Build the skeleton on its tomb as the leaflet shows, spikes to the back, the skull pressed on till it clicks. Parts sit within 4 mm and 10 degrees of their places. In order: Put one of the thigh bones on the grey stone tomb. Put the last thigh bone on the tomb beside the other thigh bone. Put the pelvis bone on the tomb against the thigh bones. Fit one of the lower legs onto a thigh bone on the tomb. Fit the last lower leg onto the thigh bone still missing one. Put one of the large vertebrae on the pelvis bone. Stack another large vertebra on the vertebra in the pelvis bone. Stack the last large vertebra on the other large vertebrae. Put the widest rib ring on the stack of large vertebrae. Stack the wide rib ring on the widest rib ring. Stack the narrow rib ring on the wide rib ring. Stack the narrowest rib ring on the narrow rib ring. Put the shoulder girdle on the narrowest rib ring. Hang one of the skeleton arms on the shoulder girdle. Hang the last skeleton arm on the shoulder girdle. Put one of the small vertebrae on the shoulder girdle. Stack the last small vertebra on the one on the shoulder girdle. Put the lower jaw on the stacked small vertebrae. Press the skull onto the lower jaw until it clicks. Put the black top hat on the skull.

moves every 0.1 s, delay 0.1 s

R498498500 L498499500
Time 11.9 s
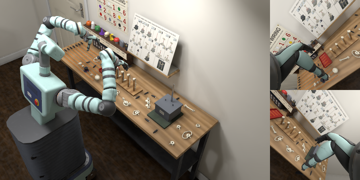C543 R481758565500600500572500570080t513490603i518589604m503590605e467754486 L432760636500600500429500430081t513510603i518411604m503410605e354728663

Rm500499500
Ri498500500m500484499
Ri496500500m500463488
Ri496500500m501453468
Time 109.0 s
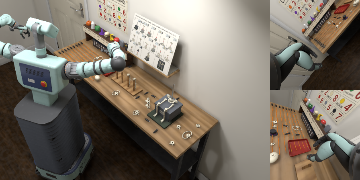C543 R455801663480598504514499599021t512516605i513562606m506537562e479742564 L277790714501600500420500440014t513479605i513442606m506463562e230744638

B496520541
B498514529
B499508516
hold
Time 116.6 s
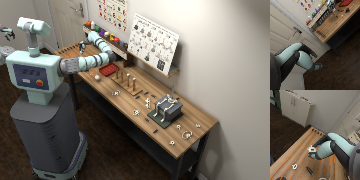C543 R392819710472593476435500576010t513524605i512555606m506537555e458785641 L255790706501600500428500431014t513479605i513442606m506463562e214744622

R507470502500516500500
R507471501500514500500
R506476501500510500500
R505483501500507501500
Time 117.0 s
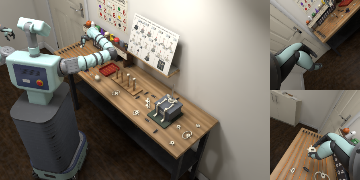C543 R395806711467593483455501589010t513524605i512555606m506537555e462776638 L255790706500600500428500431014t513479605i513442606m506463562e214744622

R503490500
R501496499500501500500
hold
hold
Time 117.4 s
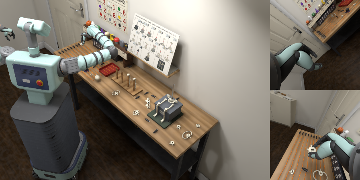C543 R396802712465593485462500592010t513524605i512555606m506537555e462773637 L255790706500600500428500431014t513479605i513442606m506463562e214744622

hold
B500497495
B499491486
B497485477
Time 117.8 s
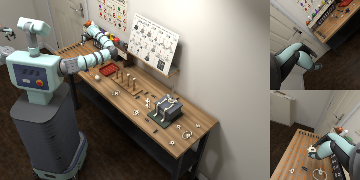C543 R398802711466593485463501593010t513524605i512555606m506537555e463773637 L257790707501600500427500432014t513479605i513442606m506463562e215744623

B496480467
B495474457
B494469449
B494465442
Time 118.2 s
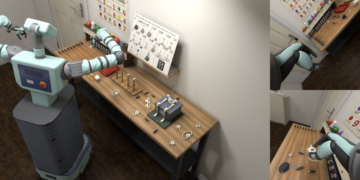C543 R426802697464593490475501597010t513524605i512555606m506537555e481773613 L286790712500600500418500443014t513479605i513442606m506463562e233744635

B493461436
B491458431
B490456427
B490454424
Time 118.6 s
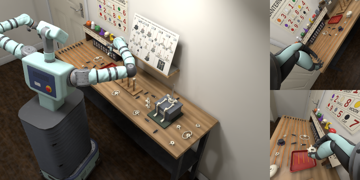C543 R459802673462593497494501600010t513524605i512555606m506537555e496773585 L324790713500600499409500458014t513479605i513442606m506463562e254744645

B490452422
B490453422
B490454423
B491455426
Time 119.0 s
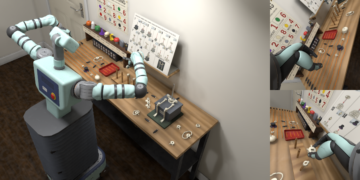C543 R496802631463593506518500598010t513524605i512555606m506537555e510773538 L375790703500600499402500482014t513479605i513442606m506463562e290744654

B492457430
B492460434
B492464440
B494468447
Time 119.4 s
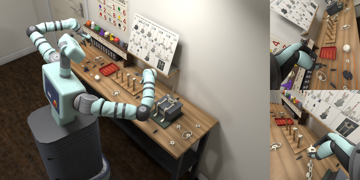C543 R519802588465593514538500592010t513524605i512555606m506537555e513773494 L416790684500600500400500503014t513479605i513442606m506463562e324744655

B495473456
B496478464
B497484473
B498490483
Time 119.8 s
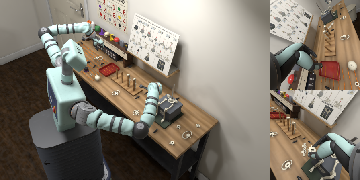C543 R529802560467593519550500587010t513524605i512555606m506537555e510773465 L439789668500600500401500516014t513479605i513442606m506463562e345744651

B499495493
hold
hold
hold
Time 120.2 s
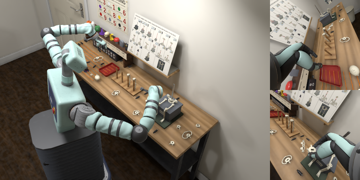C543 R530802556468593519552500586010t513524605i512555606m506537555e509773458 L442790666500600500402500518014t513479605i513442606m506463562e350744650

hold
hold
R506493500500503500500
R513486502500507500500
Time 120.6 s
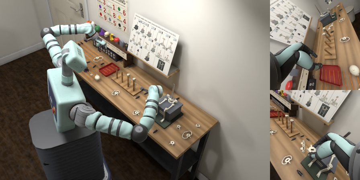C543 R530801556468593519552501585010t513524605i512555606m506537555e509773458 L442790666500600499402500518014t513479605i513442606m506463562e350744650

R518481504500511500500
R523477504501514500500
R524476504501516499500
R524477504500517499500
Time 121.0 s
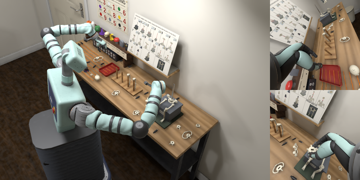C543 R539793558471592525567500574010t513524605i512555606m506537555e510768461 L442790666500600499402500518014t513479605i513442606m506463562e350744650

R524477505500517500500
R524478505500517500500
R524479505500517499500
R525479505500517499500
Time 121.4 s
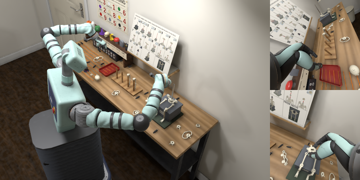C543 R551783561478592531584501555010t513524605i512555606m506537555e511761467 L442790666500600499402500518014t513479605i513442606m506463562e350744650

R526481505501517499500
R527485505501516499500
R526491505500514499500
R523498504500512499500
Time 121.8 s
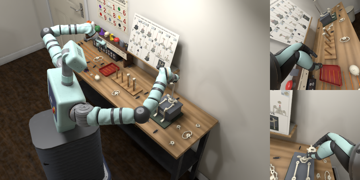C543 R563776564487592536594501533010t513524605i512555606m506537555e512756476 L442790666500600499402500518014t513479605i513442606m506463562e350744650

R517504503500509499500
R511508501500507498500
R505506500
hold
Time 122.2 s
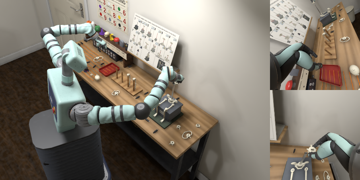C543 R570779566492592537598500521010t513524605i512555606m506537555e512756482 L442790666500600499402500518014t513479605i513442606m506463562e350744650

hold
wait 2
R499499498
R499499497
hold
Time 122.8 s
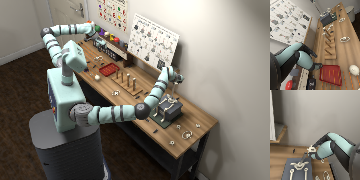C543 R571779566493592537598499521010t513524605i512555606m506537555e512756482 L442790666500600499402500518014t513479605i513442606m506463562e350744650

hold
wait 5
Rt500509498i502489497m500500499
R497499501
R493502507
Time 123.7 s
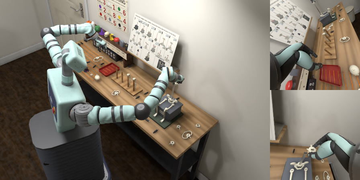C543 R571779565493592537598499521010t513524605i513555606m506537555e512757482 L442790666500600499402500518014t513479605i513442606m506463562e350744650

R492504509
R495504504
R498504500
R499503498
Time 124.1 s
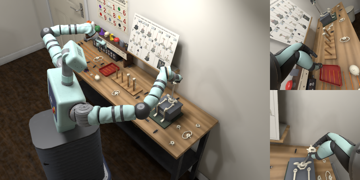C543 R568781569493592537598499521010t513523605i513555606m506537554e512757483 L442790666500600499402500518014t513479605i513442606m506463562e350744650

R499503498
R499503498
R499502499
hold
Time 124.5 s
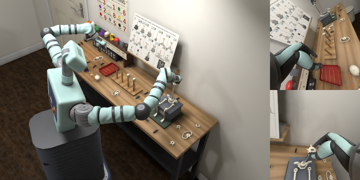C543 R568783568493592537598499521010t513523605i513555606m506537554e512758483 L442790666500600499402500518014t513479605i513442606m506463562e350744650

hold
hold
R499509498
R499520498
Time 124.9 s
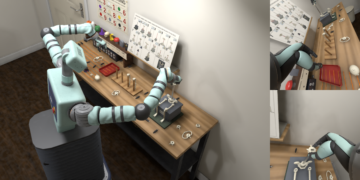C543 R568784569493592537598499521010t513523605i513555606m506537554e512758483 L442790666500600499402500518014t513479605i513442606m506463562e350744650

R500524499
R500527498
R499527498
R499527499
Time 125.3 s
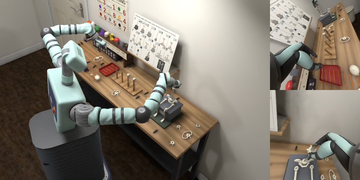C543 R568795568493593537598499521010t513523605i513554606m506537554e513764481 L442790666500600499402500518014t513479605i513442606m506463562e350744650

R499528498t502510497i501490497
R499527498
R499526499e499512501
R499526499e499511502
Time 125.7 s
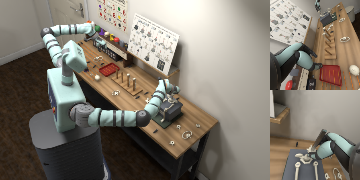C543 R568808568493592537598499521010t513523605i513554606m506537554e513771481 L442790666500600499402500518014t513479605i513442606m506463562e350744650

R499519498
R499511498
R499504499
hold
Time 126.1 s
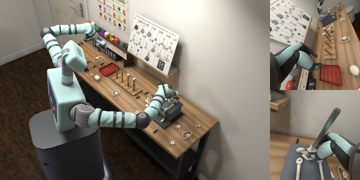C543 R568817569493592537598499521010t514523605i513554606m506537554e513774481 L442790666500600499402500518014t513479605i513442606m506463562e350744650

R499499498
Rt499510498
Rt499507498i501492498
Rt500502500i500497500
Rt500499500i500501500
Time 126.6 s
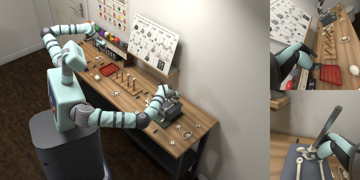C543 R568817569493592537598499521010t513523605i513555606m506537554e513775481 L442790666500600499402500518014t513479605i513442606m506463562e350744650

Rt500499500i500501500
Rt500498500i500502500
Rt500498500i500502500
Rt500495499i500506499m500500501
Ri500505499m500499505
Rt499498500i500503500m500499506
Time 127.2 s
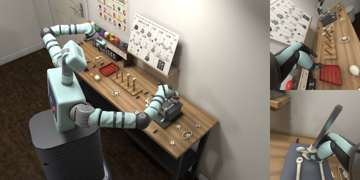C543 R568817568493592537598499521015t513520605i512559606m506537554e513775481 L442790666500600499402500518014t513479605i513442606m506463562e350744650

Rm499500505
R500497499i500499500m499500504
R500492497501501500500
R500486494501502500500m500500502
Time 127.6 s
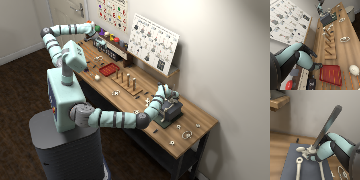C543 R568817568493592537598499521019t513517605i512562606m505536560e513775481 L442790666500600499402500518014t513479605i513442606m506463562e350744650

R501485486501504500500
R503486477502506500500t500498500i500502500
R506488466502510501500
R508490458503512501500i500501500
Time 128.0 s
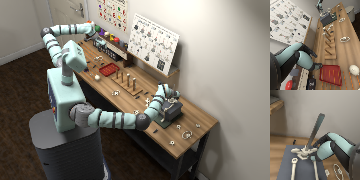C543 R569812563495592540599499514019t513517605i513562606m505536562e512772475 L442790666500600499402500518014t513479605i513442606m506463562e350744650

R507492458503512501500
R505495462503512500500
R503502470502510500500
R502509477502509500500
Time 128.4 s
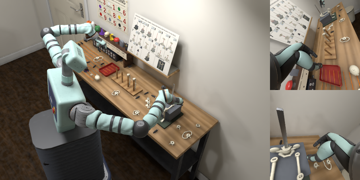C543 R573809545503590544600499496021t513516605i513563606m505536562e510770462 L442790666500600499402500518014t513479605i513442606m506463562e350744650

R502519478502510500500
R501528478503512500500e496510490
R501535477503514500500
R501540477503514499500
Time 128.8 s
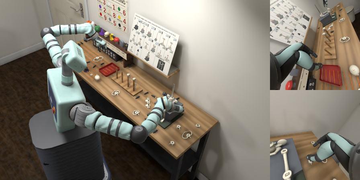C543 R574817536510588547598500479021t513516605i513563606m505536562e508773455 L442790666500600499402500518014t513479605i513442606m506463562e350744650

R501540480503513499500
R501536483503512499500
R500528487502509499500
R499519492501505499500
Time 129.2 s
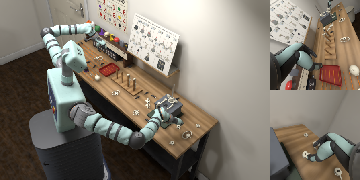C543 R575835527521585548592500460021t513516605i513563606m505536562e506782453 L442790666500600499402500518014t513479605i513442606m506463562e350744650

R500509495
R500502498500501500500
R499499499
hold
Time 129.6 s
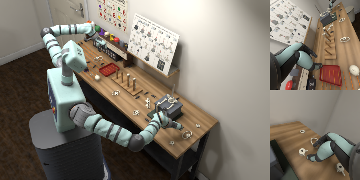C543 R575840525523585548590500456021t513516605i513563606m505536562e505785453 L442790666500600499402500518014t513479605i513442606m506463562e350744650

hold
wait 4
R502501506
R505504513
R507507516e506506521
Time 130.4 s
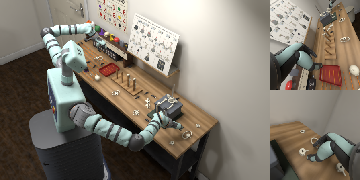C543 R576841526523585548590500456021t513516605i513563606m505536562e505786454 L442790666500600499402500518014t513479605i513442606m506463562e350744650

R506509516e506506521
R504509511
R501509504
R500507500
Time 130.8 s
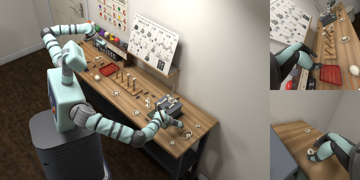C543 R579845532523585548590501456021t513516605i513563606m505536562e507789462 L442790666500600499402500518014t513479605i513442606m506463562e350744650

R499506499
R499504499
hold
hold
